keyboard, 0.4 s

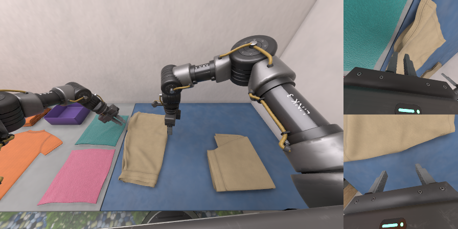R -2 489 387, 0 100 0, 13 0 99, 76. L -313 552 467, 52 85 4, 82 -51 27, 18. Base. Camera 626, 0 72 70, 100 0 0

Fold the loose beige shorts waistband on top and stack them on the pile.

R> a9 f8 w2 e1 L> d1 r9 s3 k5 q13 j5
